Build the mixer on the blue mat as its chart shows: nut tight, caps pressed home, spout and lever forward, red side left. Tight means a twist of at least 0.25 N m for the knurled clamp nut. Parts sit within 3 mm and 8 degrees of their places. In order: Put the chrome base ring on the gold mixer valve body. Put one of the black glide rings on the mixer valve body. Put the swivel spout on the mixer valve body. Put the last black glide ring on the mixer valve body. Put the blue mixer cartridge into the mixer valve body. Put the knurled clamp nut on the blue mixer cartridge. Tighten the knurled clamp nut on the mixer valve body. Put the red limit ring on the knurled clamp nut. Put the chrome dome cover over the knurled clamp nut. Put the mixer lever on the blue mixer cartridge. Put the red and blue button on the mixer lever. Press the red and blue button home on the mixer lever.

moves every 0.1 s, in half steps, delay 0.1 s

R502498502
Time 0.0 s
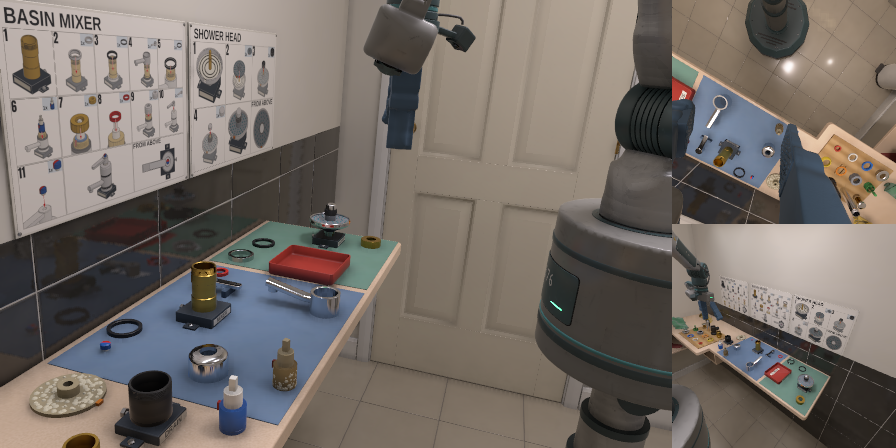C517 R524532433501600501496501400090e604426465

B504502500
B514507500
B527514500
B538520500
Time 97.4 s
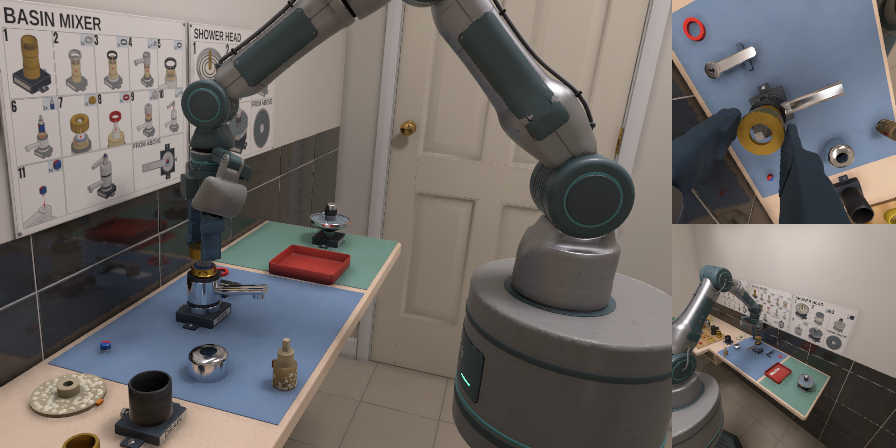C517 R455591473500600500554500416050e533470466

hold
hold
hold
hold
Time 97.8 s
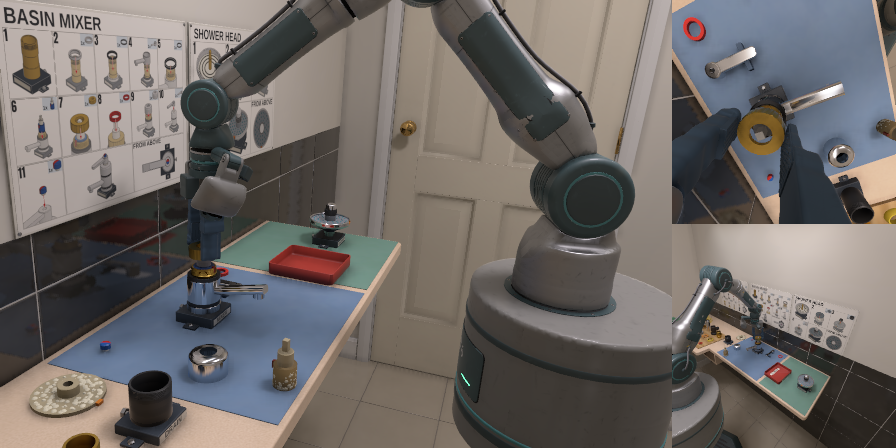C517 R455590473500600500554500416051e533471466

R502498501
hold
hold
hold
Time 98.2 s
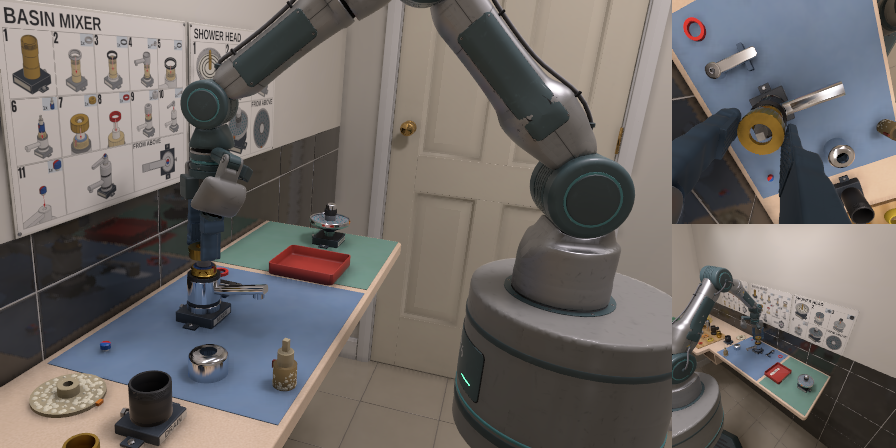C517 R455591473500600500554500416051e533471467

R503500499
R501504498
R501508498
R501508498
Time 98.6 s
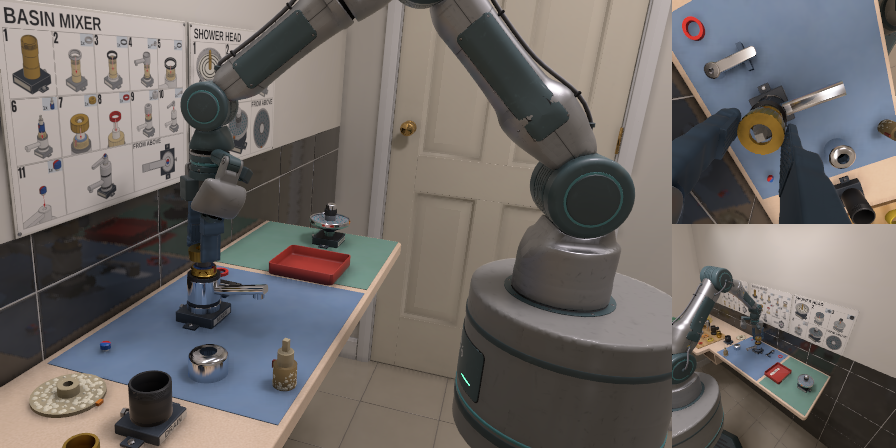C517 R454592473500600500554500416051e532471467

R503508499
R502508501
R502508501
R500508500
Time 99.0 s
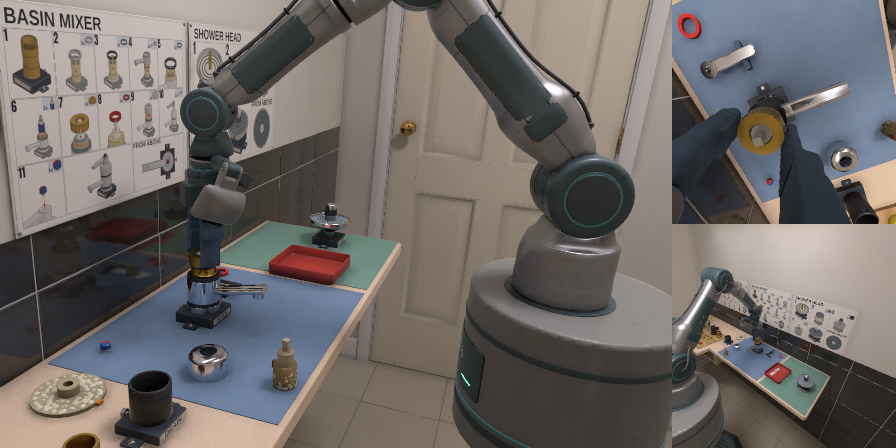C517 R454594473500600500554500416051e531472467

R501508498
R501508498
R503506499
R502504501
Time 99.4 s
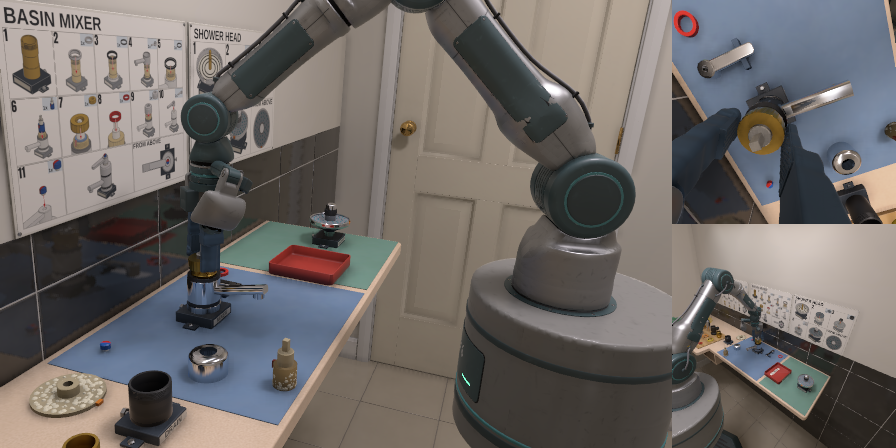C517 R454596473499600500554501416051e530473467

hold
hold
R495502497498526499500
R489502495498556499500
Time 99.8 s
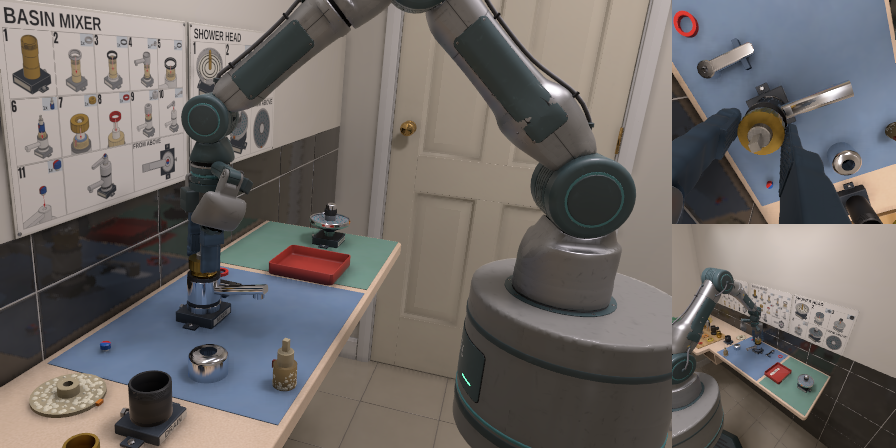C517 R454596473500600500552501415050e530473466

R484502496497580501500
R479502498497594501500
R479502503498600502500
R480502507498600502500
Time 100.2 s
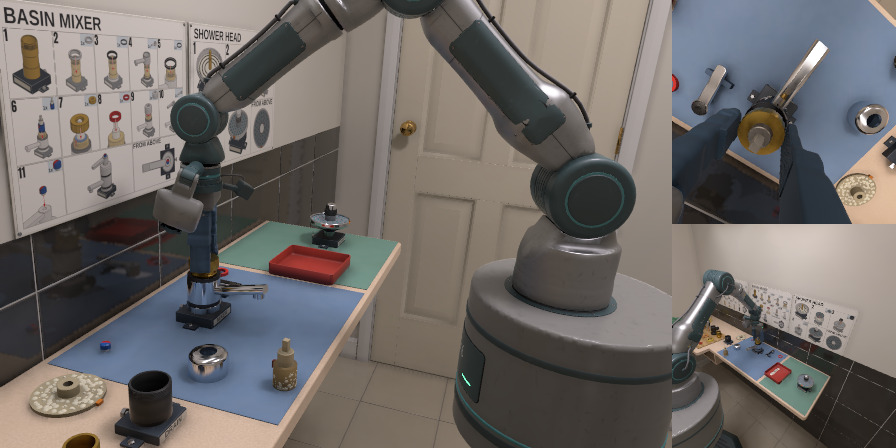C517 R450596472501600501484501401050e527476466

R479502511496602503500
R482502515497602503500
R486502520498602504500
R490502522500598503500
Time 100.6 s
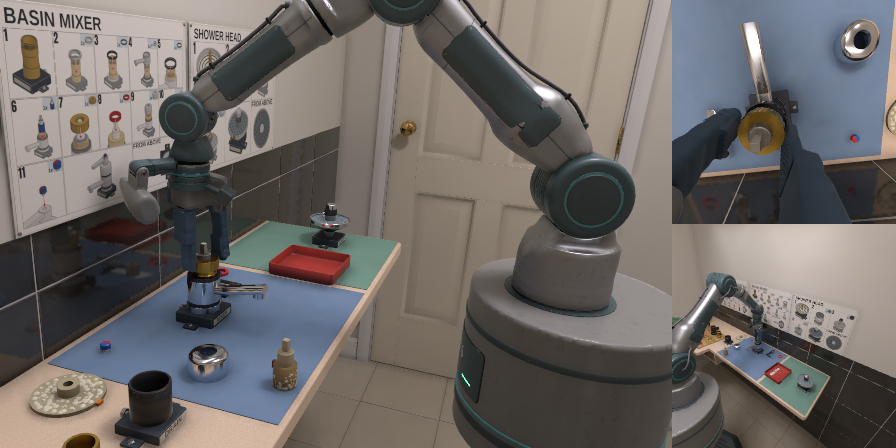C517 R446596475501600500421501439050e525478467

R494502521500586503500
R497504519499570502500
R500502513499540502500
R503502507502514502500
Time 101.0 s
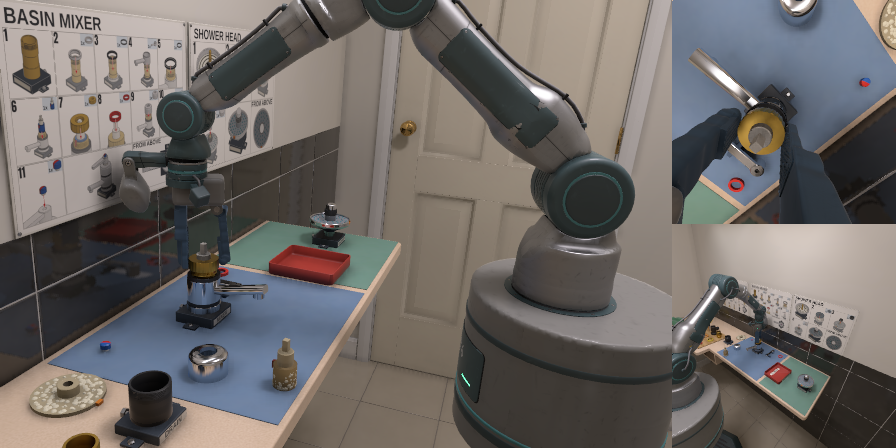C517 R445596478501600499401501484050e524479469

R503502505502502502500
hold
R502498500500500500500
hold
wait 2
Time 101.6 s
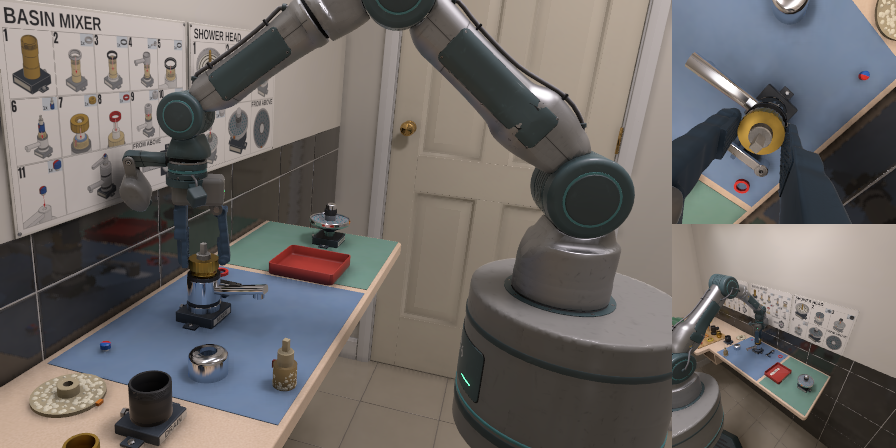C517 R445596478501600500401501485050e524479469

hold
hold
hold
hold
R502498500500500500510
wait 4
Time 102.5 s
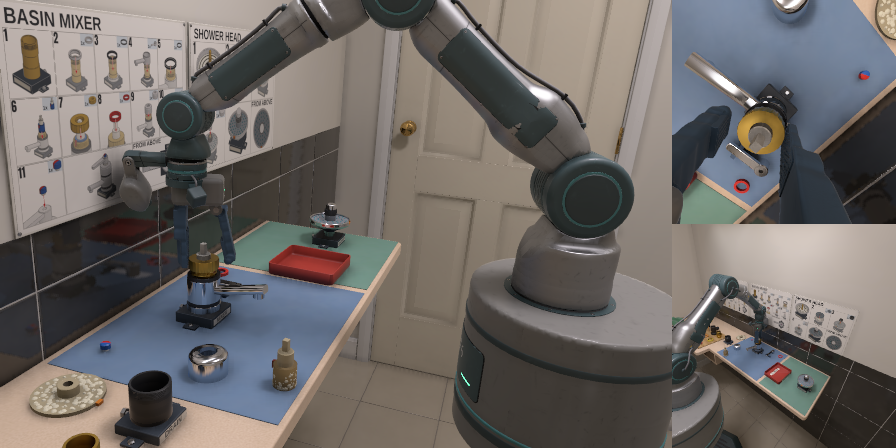C517 R445596478501600500401501485060e524479469

R501496494500482502500
R500498490500454502500
R504498482500426502500
R511498478502404501500
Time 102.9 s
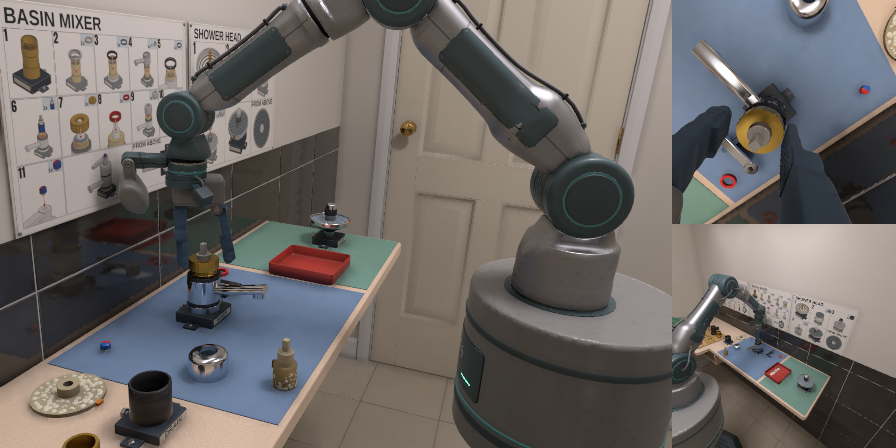C517 R445596476500600500410500456060e524479468

R518496478502394501500
R522498481500394500500
R524498487500394500500
R527496491500392500500
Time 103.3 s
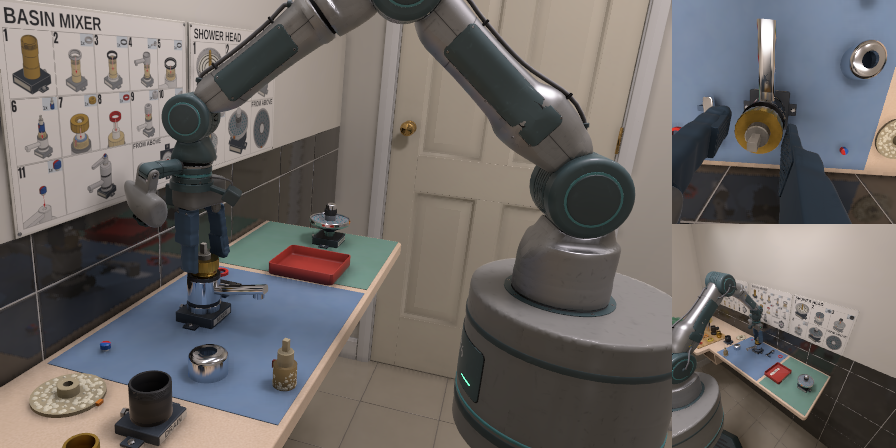C517 R449596472500600500468500405060e527476466

R530496496502392499500
R529498503502392500500
R527498508500392500500
R527498514501392498500
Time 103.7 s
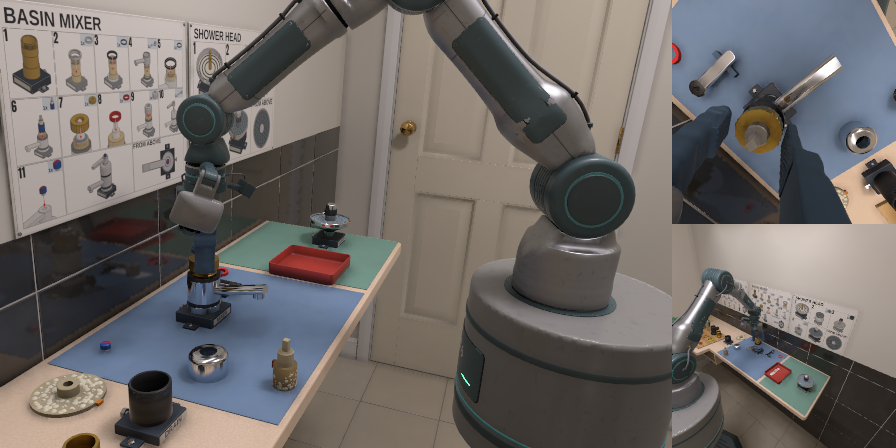C517 R454596472499600500546500411060e530473466

R523496517501394498500
R518498520501394498500
R515498524501392502500
R510498527501392502500
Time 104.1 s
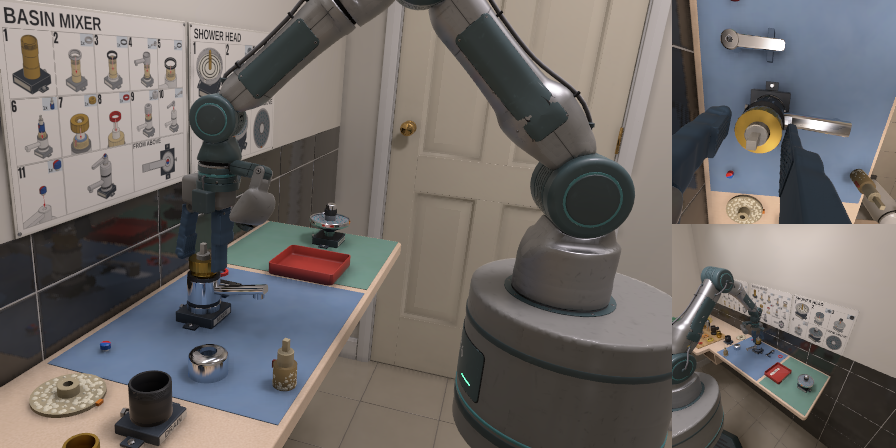C517 R458596476500600500592500461060e532471468

R506498527502392499500
R498498528502392500500
R493498525502392500500
R491498522502394501496
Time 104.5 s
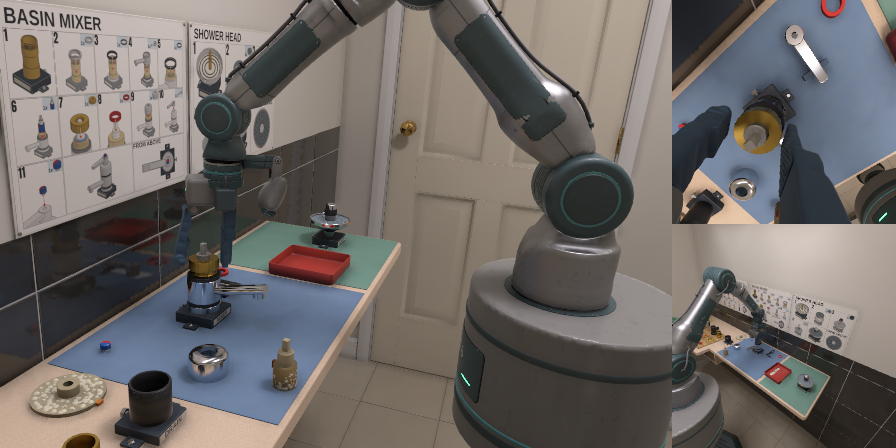C517 R458596482500600499587501549060e532472471

R486498517503402499500
R482496508503418500486
R487496500501446502500
R501498502500476500500
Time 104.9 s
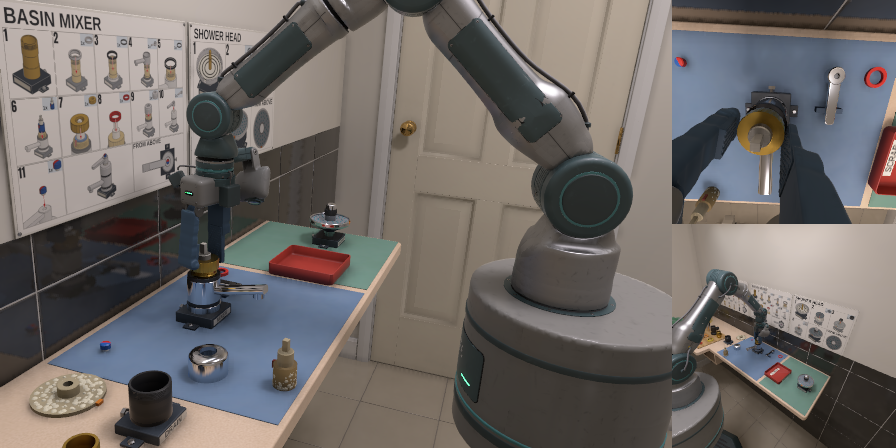C517 R454596484500600500548500588051e530474472

hold
R504498500500500500493
R509498496500520500500
R515498493500548500500
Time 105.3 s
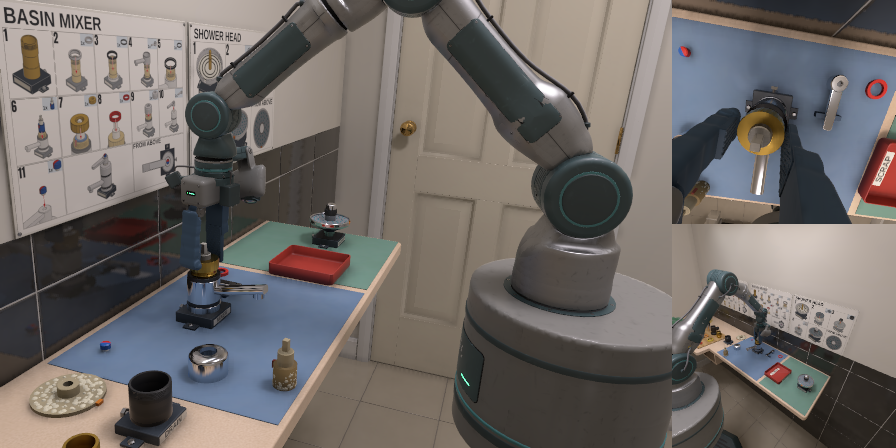C517 R454596484500600500544500590051e530474472

R517498489500574500504
R518498483499594498500
R516498479497606500500
R512498477497608500500
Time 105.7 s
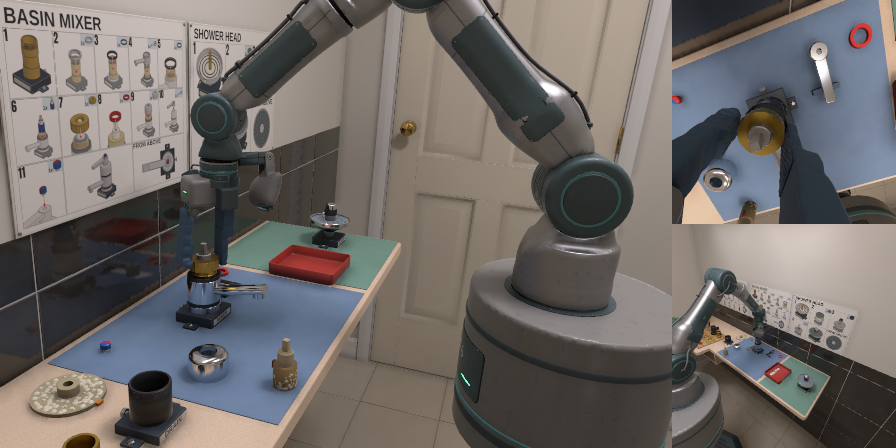C517 R457596482500600501586500551051e531472471

R507498475497608501500
R502498474496608501500
R497498476496606502500
R490498477496606501500
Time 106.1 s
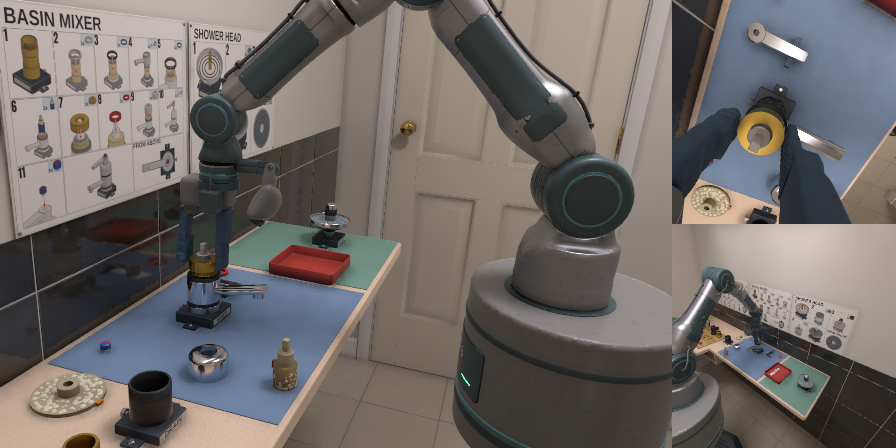C517 R457596476500600501593500464051e531472468

R486498480496608501500
R482498483497608502500
R480498488497606503500
R478498492499606502500
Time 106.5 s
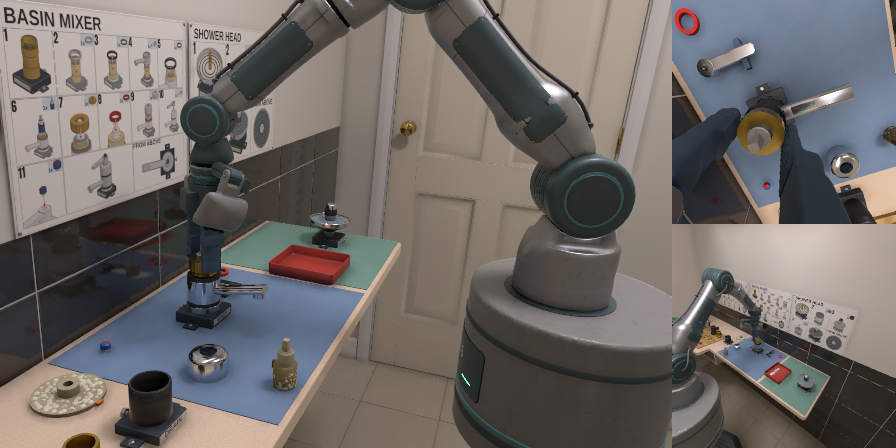C517 R454596473501600501548500412051e530473467

R477498499497608501500
R477498503497608503500
R476498508498608504500
R478498514498608502500
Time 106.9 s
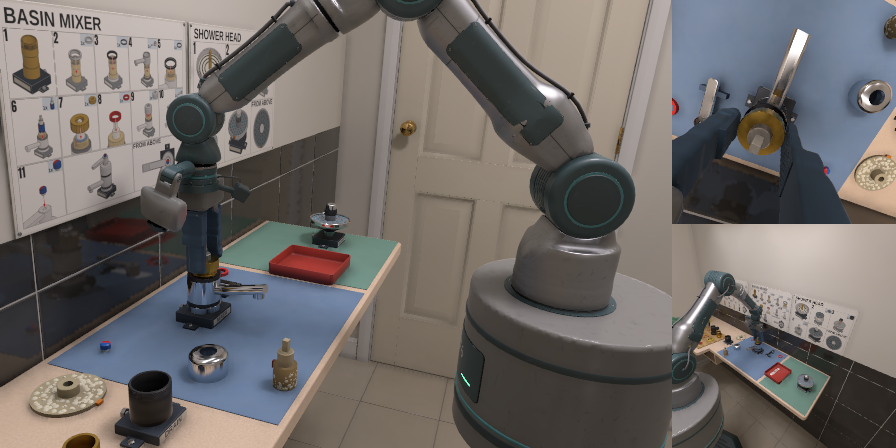C517 R449596472501600500470500404051e527476466

R482498519499606503500
R486498522499606503500
R492498523500598503500
R496498521501582503500
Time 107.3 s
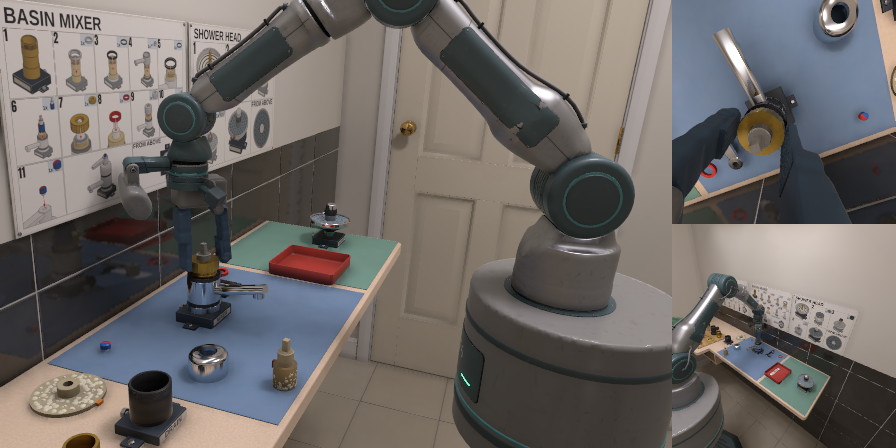C517 R445596476501600500408501461051e524479468

R500498515501554503500
R502498509499524502500
hold
R503498505
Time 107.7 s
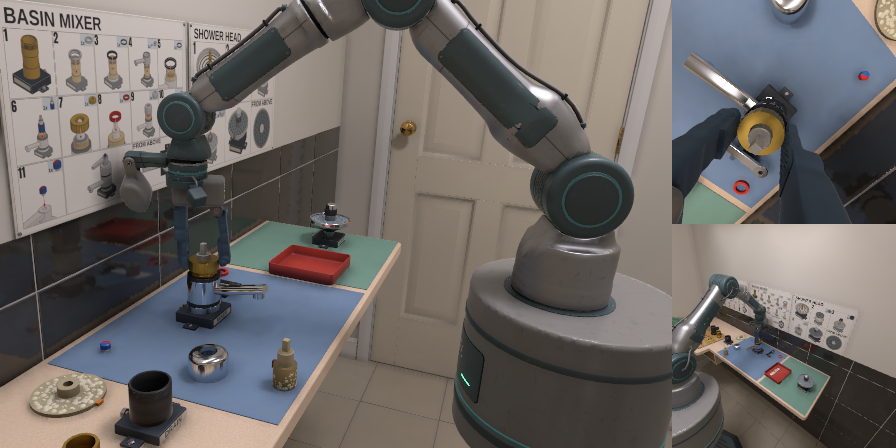C517 R445596478501600500401501486051e524479469

R502498500500500500500
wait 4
R502498500500500500510
R502498500500500500509
hold
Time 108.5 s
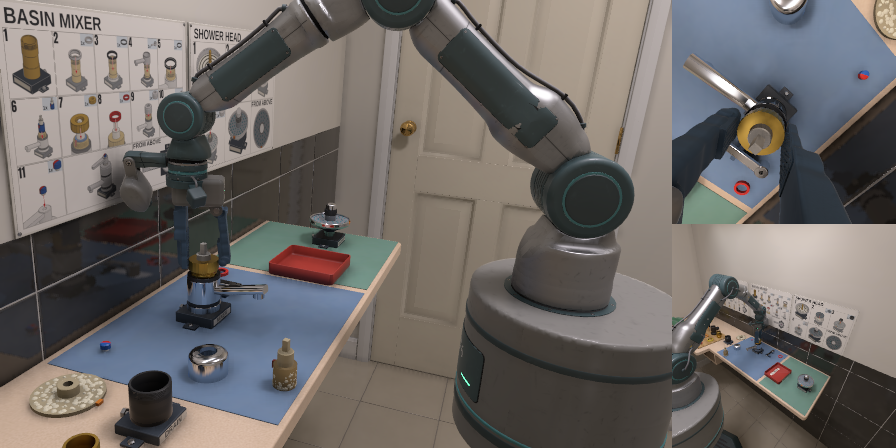C517 R445596478501600500401501486057e524479469

hold
R503496496502484502500
R499496490502456502500
R501496482500430500500
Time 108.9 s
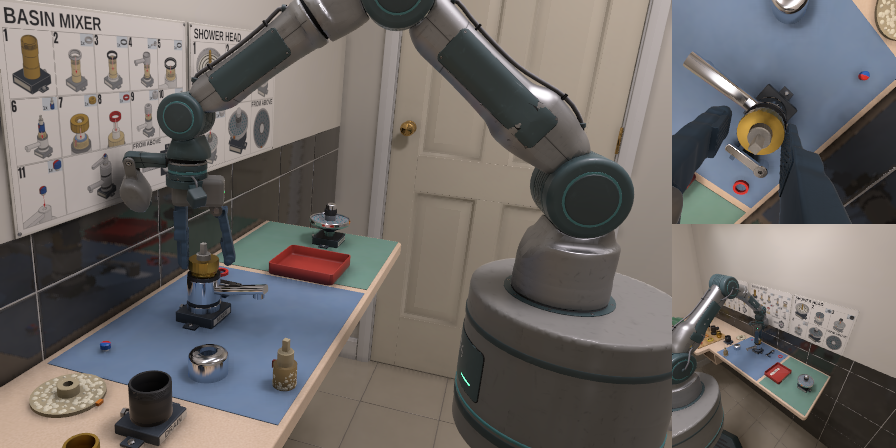C517 R445596477500600500402500478060e524479468

R506498479500410500500
R515498478502398501500
R523498482502392501500
R527498485500392500500
